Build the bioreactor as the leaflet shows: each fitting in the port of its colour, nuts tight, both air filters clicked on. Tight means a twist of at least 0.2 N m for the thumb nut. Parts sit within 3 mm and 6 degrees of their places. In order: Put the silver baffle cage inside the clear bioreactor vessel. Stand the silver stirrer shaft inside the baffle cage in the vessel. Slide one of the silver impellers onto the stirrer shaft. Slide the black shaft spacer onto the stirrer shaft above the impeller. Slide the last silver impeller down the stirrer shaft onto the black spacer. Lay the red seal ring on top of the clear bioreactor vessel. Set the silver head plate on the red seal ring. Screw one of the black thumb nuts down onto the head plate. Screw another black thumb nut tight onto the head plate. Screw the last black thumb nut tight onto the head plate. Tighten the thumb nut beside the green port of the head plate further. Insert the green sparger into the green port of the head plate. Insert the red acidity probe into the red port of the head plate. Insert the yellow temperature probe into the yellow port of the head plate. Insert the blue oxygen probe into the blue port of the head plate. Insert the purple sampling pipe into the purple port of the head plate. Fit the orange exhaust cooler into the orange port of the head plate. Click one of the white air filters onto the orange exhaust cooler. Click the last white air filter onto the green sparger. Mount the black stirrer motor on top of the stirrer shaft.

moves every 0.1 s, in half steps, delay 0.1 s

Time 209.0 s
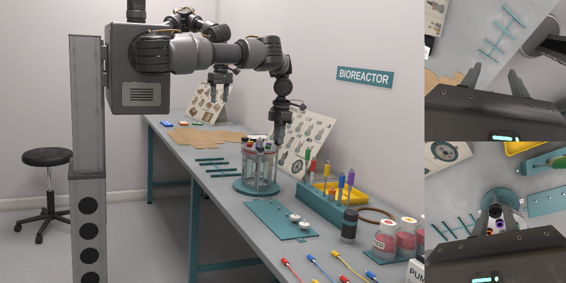C514 R569594631500600500534500406031e544509578 L511567696500600500423500436060e466478733

R500500500500366500500
R500498498500366500500
R500498500500368500500
R500500498500368500500
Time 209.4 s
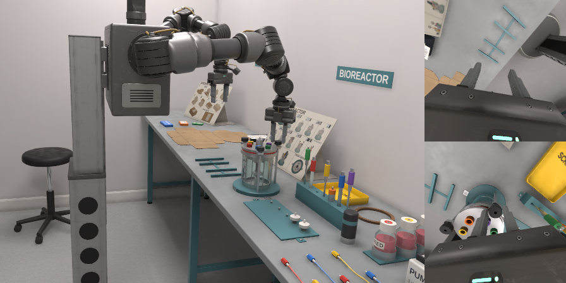C514 R569594631500600500595500468031e543503579 L511567696500600500423500436060e466478733

R500500500500370500500e496482504
R500498500500368500500e500492498
R500500500500368500500e500498500
R500500498500368500500e500500500
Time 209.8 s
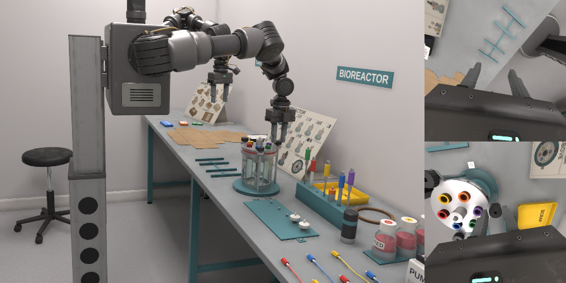C514 R569594631500600500585500553031e542500580 L511567696500600500423500436060e466478733

R500500500500368500500e500500500
R500498500500366500500e500500500
R500500500500368500500e500500500
R500500500500368500500e500498498
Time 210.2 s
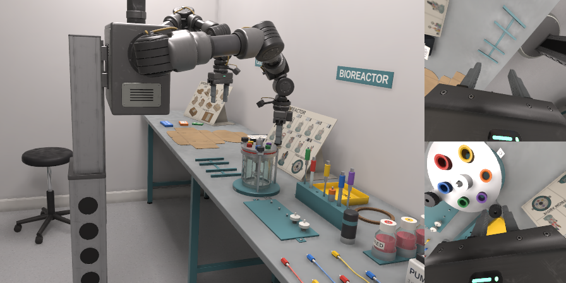C514 R569594631500600500512500599031e542500580 L511567696500600500423500436060e466478733

R500500500500366500500e500500500
R500500500500368500500e500500500
R500500500500368500500e500500500
R498500500500368500500e500500500
